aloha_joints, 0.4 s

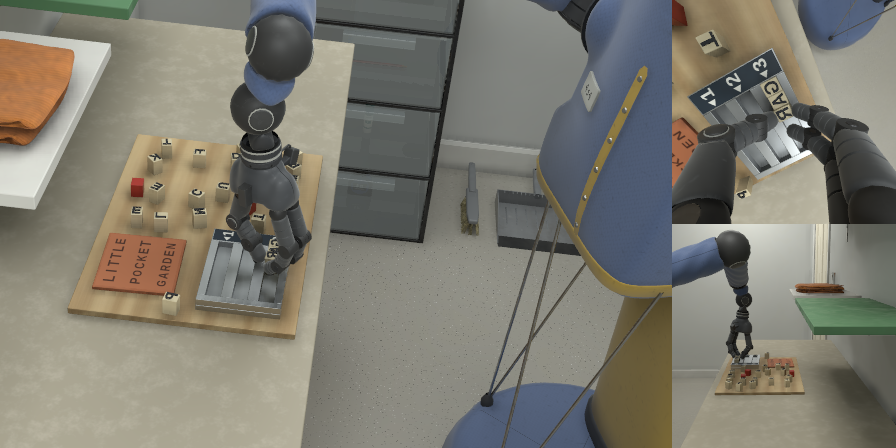R joints 111 16 -110 105 -70 22 45, 684 52 61, -10 3 -99, -67 73 9, 13, tips 0 -19 176, 15 19 178, -15 15 176. Torso joints 543. Base. Camera 955 1357 1148, -22 -76 -61, -97 21 9
[1.938, 0.282, -1.914, 1.824, -1.224, 0.380, 0.793, 0.09, 0.000, -0.019, 0.176, 0.015, 0.019, 0.178, -0.015, 0.015, 0.176, 0.543, 0.000, 0.000, 0.000]

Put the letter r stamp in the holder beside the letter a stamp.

[1.957, 0.271, -1.917, 1.895, -1.227, 0.261, 0.864, 0.00, 0.000, -0.015, 0.174, 0.015, 0.012, 0.176, -0.015, 0.014, 0.176, 0.543, 0.000, 0.000, 0.000]
